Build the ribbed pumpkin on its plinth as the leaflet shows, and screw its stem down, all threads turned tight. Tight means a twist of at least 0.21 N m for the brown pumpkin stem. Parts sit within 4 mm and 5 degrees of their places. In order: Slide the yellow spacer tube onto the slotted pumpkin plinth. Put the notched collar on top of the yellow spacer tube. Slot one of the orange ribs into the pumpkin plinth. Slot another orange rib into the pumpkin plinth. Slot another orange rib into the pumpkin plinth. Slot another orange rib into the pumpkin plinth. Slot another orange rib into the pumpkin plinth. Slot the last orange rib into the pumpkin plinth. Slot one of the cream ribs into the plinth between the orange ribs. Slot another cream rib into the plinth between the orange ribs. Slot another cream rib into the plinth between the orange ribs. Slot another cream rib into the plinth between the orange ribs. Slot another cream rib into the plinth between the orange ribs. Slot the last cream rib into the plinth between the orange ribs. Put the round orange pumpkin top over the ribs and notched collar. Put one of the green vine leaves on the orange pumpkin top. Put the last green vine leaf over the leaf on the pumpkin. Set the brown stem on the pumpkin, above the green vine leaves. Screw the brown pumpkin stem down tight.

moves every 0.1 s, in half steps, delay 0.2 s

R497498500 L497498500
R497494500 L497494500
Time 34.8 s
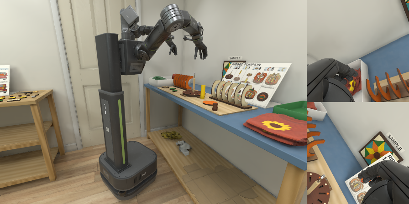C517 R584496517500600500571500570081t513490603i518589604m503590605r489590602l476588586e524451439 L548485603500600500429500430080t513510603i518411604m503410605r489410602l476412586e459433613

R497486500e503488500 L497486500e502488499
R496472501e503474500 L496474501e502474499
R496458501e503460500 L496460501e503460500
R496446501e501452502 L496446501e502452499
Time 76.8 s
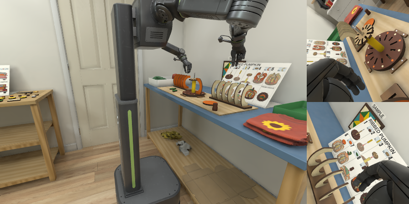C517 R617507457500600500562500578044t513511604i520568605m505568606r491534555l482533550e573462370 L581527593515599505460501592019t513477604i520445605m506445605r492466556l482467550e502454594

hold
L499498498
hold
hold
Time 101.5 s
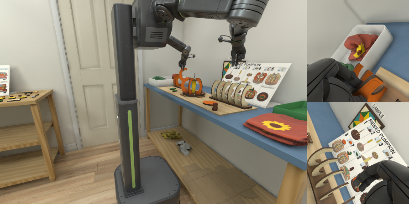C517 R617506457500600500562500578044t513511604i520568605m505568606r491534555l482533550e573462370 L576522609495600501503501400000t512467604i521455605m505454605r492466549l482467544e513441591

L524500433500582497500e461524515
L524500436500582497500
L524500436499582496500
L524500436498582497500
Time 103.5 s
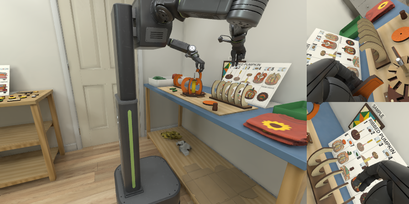C517 R617506457500600500562500578044t513511604i520568605m505568606r491534555l482533550e573462370 L599522553502600497440503580000t512467604i521455605m505454605r492465548l482466543e517452588

L527500436498582501500e596522418
L525506438498578501500e599520406
L521514443498572501500e591520396
L513526462500550500500
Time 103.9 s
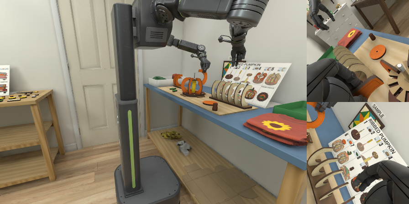C517 R617507457500600500562500578044t513511604i520568605m505568606r491534555l482533550e573462370 L604522542499600495487505599000t512467604i520456605m506454605r492464547l482465542e532457577

L505534481502526499500
L498528494502510499500
hold
hold
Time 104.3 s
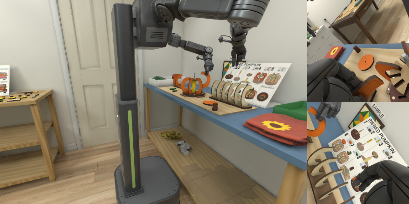C517 R617507457500600500562500578044t513511604i520568605m505568606r491534555l482533550e573462370 L607527535497600495515506599000t512467604i520456605m506454605r492464547l482465542e544461563

hold
hold
L488508501498494501500
L478518504498490501500
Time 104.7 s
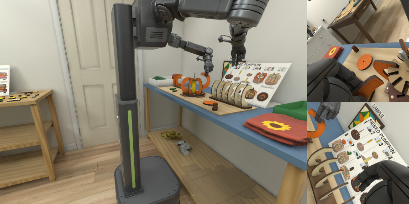C517 R617507457500600500562500578044t513511604i520568605m505568606r491534555l482533550e573462370 L607529535498600495516505599000t512467604i520456605m506454605r492464547l482465542e544462561

L474526505497488502500
L476526506
L484520502
hold
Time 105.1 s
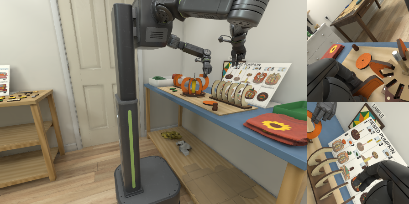C517 R617507457500600500562500578044t513511604i520568605m505568606r491534555l482533550e573462370 L604532535497600494511506599000t512467604i520456605m506454605r492464547l482465542e542463564

hold
L497498500
hold
hold
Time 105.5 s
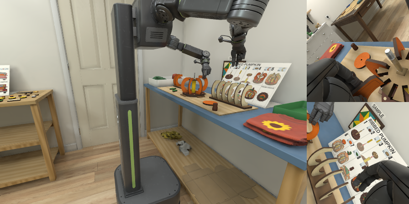C517 R617507457500600500562500578044t513511604i520568605m505568606r491534555l482533550e573462370 L603534536496600493510507599000t512467604i520456605m506454605r492464547l482465542e541465565

hold
L496498501
L496496501
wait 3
L496500501499498498500
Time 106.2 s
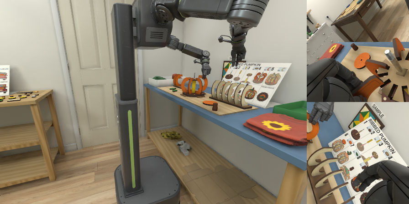C517 R617507457500600500562500578044t513511604i520568605m505568606r491534555l482533550e573462370 L602534536496600493510507599000t512467604i520456605m506454605r492464547l482465542e541465565

L497504500
L497510500
L497516500t507466479m497519487
hold
L494506499
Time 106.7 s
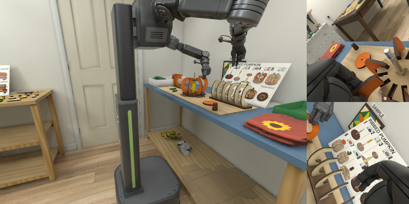C517 R617507457500600500562500578044t513511604i520568605m505568606r491534555l482533550e573462370 L603535536497600493509507599000t512467604i520456605m506454605r492464547l482465542e540465565

hold
hold
L497498500
L497498500
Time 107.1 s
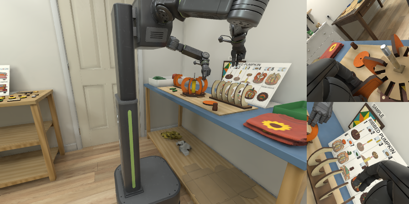C517 R617507457500600500562500578044t513511604i520568605m505568606r491534555l482533550e573462370 L602536536497600493509507599000t512467604i520455605m506455605r492464547l482465542e540467565

L493500501499500496500
L488502501499500493500
L484504502500500490500
L484504502498500491500t505473486i496515492m498515491
L488504501t502490497i499505498m499505498
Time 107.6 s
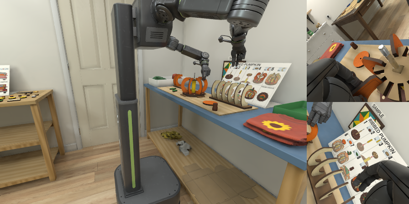C517 R617507457500600500562500578044t513511604i520568605m505568606r491534555l482533550e573462370 L602537536499600493509507599000t512467604i520455605m506455605r492464547l482465542e539467566

L493504501499500496500t500501500i500499500m500499500
Lt500501500i500499500
Lt500501500i500498500m500498500
L497500500t500502500i500498500m500498500
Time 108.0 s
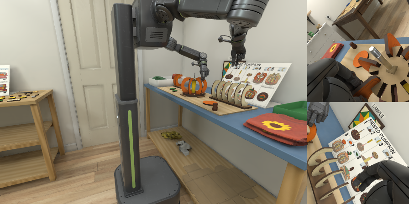C517 R617506457500600500562500578044t513511604i520568605m505568606r491534555l482533550e573462370 L600538536503600492510508599002t512469604i520455605m506454605r492464547l482465542e536467569

Lt500505500i500494500m500495500r500500501l500500501
Lt501507500i500492500m500493500r500502503l501502502
L496496501t501505500i500494500r500501505l500501503
L497484502m500497500r500501503l500501505e504488502
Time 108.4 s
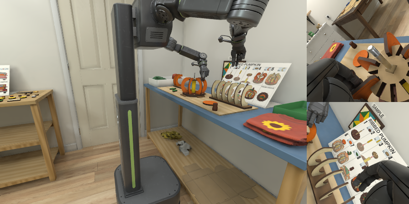C517 R617507457500600500562500578044t513511604i520568605m505568606r491534555l482533550e573462370 L600538536504600492510507599010t512472604i520450605m506450605r492465547l482465543e536467569

L497466502r500500502l500501504e502478509
L495438504r500500502e498464520
L493420508498496501500t500501500i499499500m500499500l501501502e486458528
L488428527500474503500r500500502e464456545
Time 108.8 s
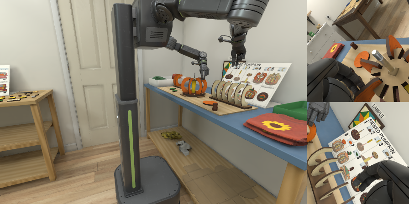C517 R617507457500600500562500578044t513511604i520568605m505568606r491534555l482533550e573462370 L600534536504600492510507599018t513476604i520446606m506445605r492466551l482467548e536465570

L482450545499450506500r500500502
L475474560501432507500l500500501
L473490566499426508500r500500502
L473496569498424507500
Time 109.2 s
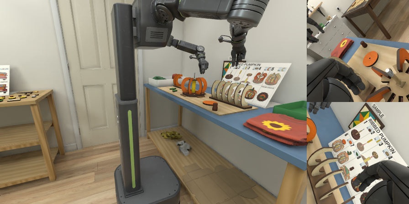C517 R617507457500600500562500578044t513511604i520568605m505568606r491534555l482533550e573462370 L599523541503600493490507599020t513477604i519445606m506444605r492466554l482468549e530457578

L473498569498422507500e429476542
L472498568498422507500e430472537
L472498568495422506500e438470531
L472500568495422506500e441470525
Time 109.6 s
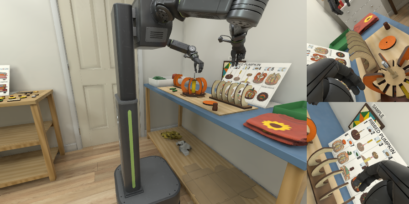C517 R617506457500600500562500578044t513511604i520568605m505568606r491534555l482533550e573462370 L594523554501600494446506584020t513477604i519445606m506444605r492466555l482468550e517454588

L472500568494424505500e448466520
L473498566494424505500
L472498568494422505500
Re501500502 L472498568492422503500e459476509
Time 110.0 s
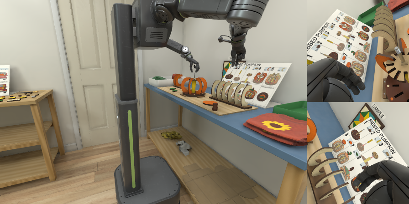C517 R617506457500600500562500578044t513511604i520568605m505568606r491534555l482533550e573462370 L590523566501600491413505549020t513477604i519445606m506444605r492466555l482468550e506448593

Re501500502 L473498566492422503500e452496510
L473498566491422502500
L474498568493422501500
L473498569494420499500
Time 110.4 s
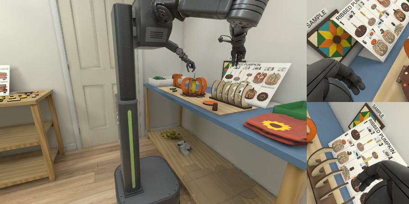C517 R617506457500600500562500578044t513511604i520568605m505568606r491534555l482533550e573462370 L585523578503599488400504503020t513477604i519445606m506444605r492466555l482468550e497443595

L473498569494420499500
L473498569495420496500
L472498568495420496500
L472498568495420496500
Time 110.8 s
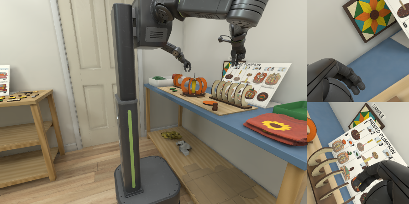C517 R617506457500600500562500578044t513511604i520568605m505568606r491534555l482533550e573462370 L581523591509599486410502456020t513477604i519445606m506444605r492466555l482468550e489447597

L472498568495422496500
L472500568495422494500e507504499
L472500568495420494500e514504499
L472500565498420494500e517500499
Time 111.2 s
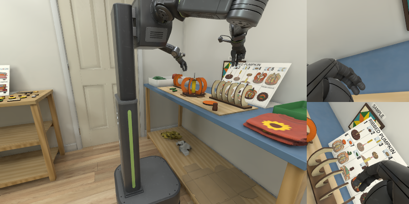C517 R617506457500600500562500578044t513511604i520568605m505568606r491534555l482533550e573462370 L577523603518598488441501419020t513477604i519445606m506444605r492466555l482468550e486449597

L472498565498420494500
L472498565498422494500
L473500564498422494500
L475510560501424494500e539506495
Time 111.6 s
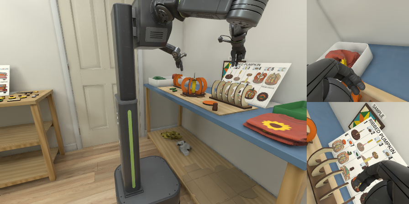C517 R617507457500600500562500578044t513511604i520568605m505568606r491534555l482533550e573462370 L572523616526596497486501401020t513477604i519445606m506444605r492466555l482468550e487449597

L476520554501432494500e551510494
L484528535500454497500
L489534516500474500500
L494526505
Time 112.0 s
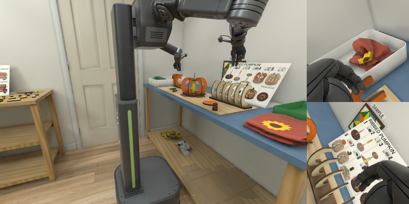C517 R617506457500600500562500578044t513511604i520568605m505568606r491534555l482533550e573462370 L568525627530595508529499404020t513477604i519445606m506444605r492466555l482468550e493450596

hold
hold
hold
hold
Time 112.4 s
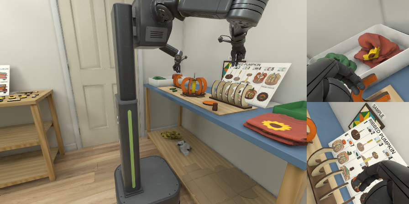C517 R617506457500600500562500578044t513511604i520568605m505568606r491534555l482533550e573461370 L568529628529595511536500407020t513477604i519445606m506444605r492466555l482468550e496452595

hold
L500498497
L502498496
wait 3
L497510500
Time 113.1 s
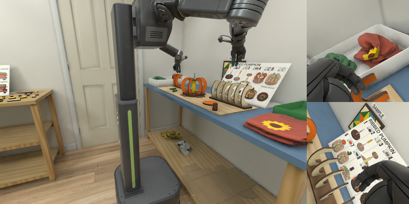C517 R617506457500600500562500578044t513511604i520568605m505568606r491534555l482533550e573461370 L568529628528595511536500407020t513477604i519445606m506444605r492466555l482468550e497452595

L497522500
L497536500
L499544498t500497500i500503500m500503500
L499542498t500495500i500506500m500506500
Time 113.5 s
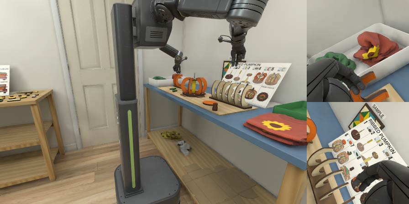C517 R617506457500600500562500578044t513511604i520568605m505568606r491534555l482533550e573461370 L568532628528595511536500407020t513477604i519445606m506444605r492466555l482468550e497453595

L498536497
L497520500t500496500i500506500m500506500
Lt500496500i500506500m500506500
L499500498t500496500i500506500m500506500
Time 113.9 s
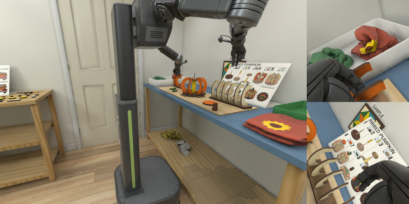C517 R617507457500600500562500578044t513511604i520568605m505568606r491534555l482533550e573461370 L568539628528595511536500407010t513473604i519450606m506450606r492466555l482468550e500457593

Lt500496500i500506499m500506499
Lt500493498m499504498
Lt502478490i498510495m499509494r500500498l500499498
Lt505466480i496516491m498515490l501500498
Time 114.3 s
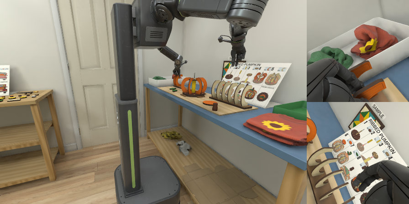C517 R617506457500600500562500578044t513511604i520568605m505568606r491534555l482533550e573461370 L568539628528595511536500407003t513471605i520455606m506455606r492466555l482468550e500457593

Lt506464478i495518490m498517489r500500497
L499488498i495519490m497518489l501500498
L499474498r500500498
L499454498r500500498l500500498
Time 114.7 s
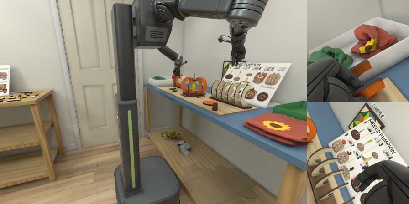C517 R617506457500600500562500578044t513511604i520568605m505568606r491534555l482533550e573461370 L568540628528595511536500407000t513468604i520455605m505455605r492466553l483467548e500457593

L499438496500502500500r500500498l500500498
L502422486502514499500e469464512
L509418473502530499500r500500498l500500498e461458512
L517440454502550499500
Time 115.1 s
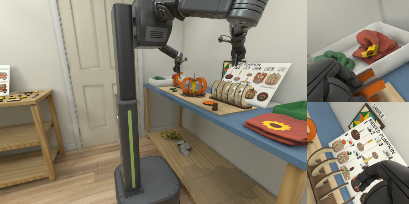C517 R617507457500600500562500578044t513511604i520568605m505568606r491534555l482533550e573461370 L568531628529595511535500406000t513468604i520455605m506455605r492466551l483467546e498455594

L525470438502566499500r499500498l500499499
L530492428500576497500
L532498424500580497500
L532500424500582497500r500499499l500499499
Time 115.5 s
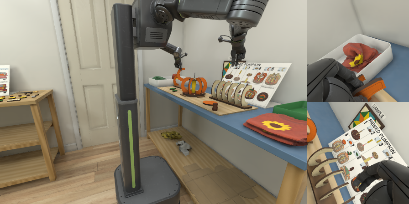C517 R617506457500600500562500578044t513511604i520568605m505568606r491534555l482533550e573462370 L572522619531595502504501400000t513468604i520455605m506455605r492466549l482467544e491449596

L532500424500582497500
L532500424499582496500e493492501
L532498424498582497500
L532498424498582497500
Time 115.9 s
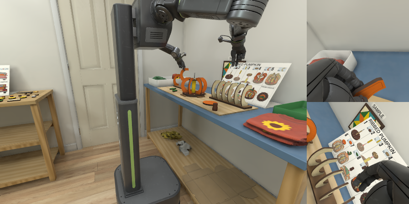C517 R617506457500600500562500578044t513511604i520568605m505568606r491534555l482533550e573462370 L578522605530595487456502410000t513467604i520455605m506455605r492465548l482466543e486449597

L534500423498582497500r500499499l500499500
L532500424498582497500
L534498426498580497500e550484496
L533496431499574496500e546500494
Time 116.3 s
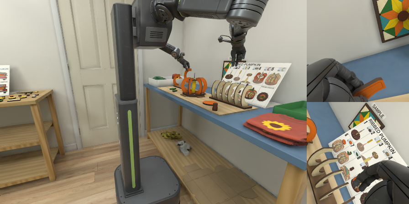C517 R617506457500600500562500578044t513511604i520568605m505568606r491534555l482533550e573461370 L583522591520594473418501442000t513467604i520455605m506455605r492465547l482465543e488447597

L534496433499572496500e539526492
L534496430496574495500e544546488
L535498425495578496500
L536498422495580496500
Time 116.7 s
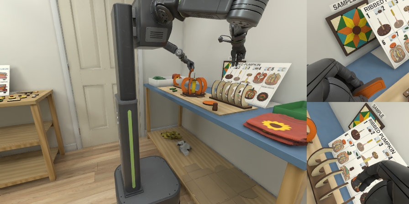C517 R617506457500600500562500578044t513511604i520568605m505568606r491534555l482533550e573462370 L589522579507594467401502485000t513467604i520455605m506455605r492464547l482465543e495447596

L536498419495580496500
L534504420495578496500
L532512424496576498500
L523522442497558500500
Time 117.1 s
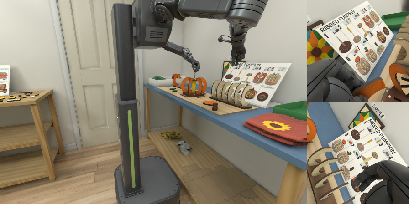C517 R617506457500600500562500578044t513511604i520568605m505568606r491534555l482533550e573461370 L595522565491593464406503533000t513467604i520455605m506455605r492464547l482465543e506456592

L513532465499534498500e560526463
L503530485
hold
L496506501
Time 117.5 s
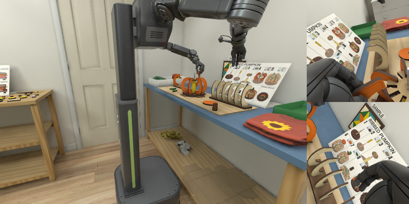C517 R617507457500600500562500578044t513511604i520568605m505568606r491534555l482533550e573461370 L599527556481592467421505561000t513467604i520455605m506455605r492464547l482465543e520463584

hold
hold
L499500498
L494510492498500497500
L486520485495500494500
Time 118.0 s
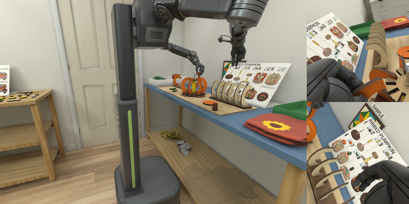C517 R617506457500600500562500578044t513511604i520568605m505568606r491534555l482533550e573462370 L598528556481593467421505561000t513467604i520455605m506455605r492464547l482465543e521463583

L485526484497500492500
L486526485498500494500
L490518490
hold
